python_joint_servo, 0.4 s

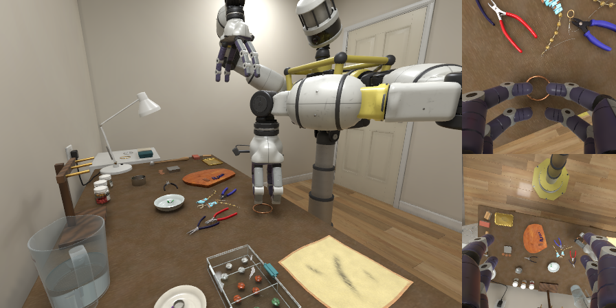R joints 118 12 -77 84 117 -110 -29, 571 0 509, 0 0 -100, -33 94 0, 202, tips 29 -117 235, 29 116 235, -29 116 235, -29 -116 235. L joints 79 58 -83 115 -96 90 -54, 609 402 37, 0 0 -100, -35 -94 0, 26, tips 29 26 211, 29 -25 211, -29 -26 210, -29 25 210. Torso joints 611. Camera 936 1043 381, -29 -93 -24, -95 31 -2
right.servo_j([2.052, 0.208, -1.341, 1.470, 2.036, -1.916, -0.509])
right.gripper.move(0.202)
right.move_thumb(0.029, -0.117, 0.235)
right.move_index(0.029, 0.116, 0.235)
right.move_middle(-0.029, 0.116, 0.235)
right.move_ring(-0.029, -0.116, 0.235)
left.servo_j([1.378, 1.020, -1.448, 2.003, -1.683, 1.574, -0.950])
left.gripper.move(0.026)
left.move_thumb(0.029, 0.026, 0.211)
left.move_index(0.029, -0.025, 0.211)
left.move_middle(-0.029, -0.026, 0.210)
left.move_ring(-0.029, 0.025, 0.210)
torso.move(0.611)

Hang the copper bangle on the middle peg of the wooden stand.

left.servo_j([1.360, 1.012, -1.455, 1.983, -1.701, 1.556, -0.961])
left.gripper.move(0.056)
left.move_thumb(0.029, 0.041, 0.220)
left.move_index(0.029, -0.041, 0.220)
left.move_middle(-0.029, -0.041, 0.219)
left.move_ring(-0.029, 0.042, 0.219)
